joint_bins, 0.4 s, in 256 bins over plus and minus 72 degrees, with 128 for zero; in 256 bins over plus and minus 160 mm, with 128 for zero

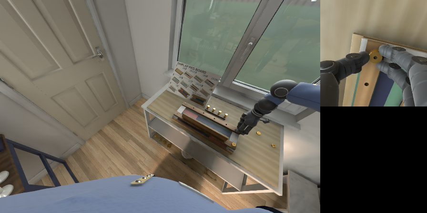R joints 91 67 -107 114 -75 -6 -29, 623 -451 830, 0 1 -100, -97 24 0, 14, tips 0 -19 176, 15 18 178, -15 17 178. Torso joints 705. Base. Camera 131 9 1517, 63 15 -76, 23 -97 -1

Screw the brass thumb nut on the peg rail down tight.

126 129 130 128 128 128 201 0 128 128 128 128 128 128 128 128 128 129 128 128 128
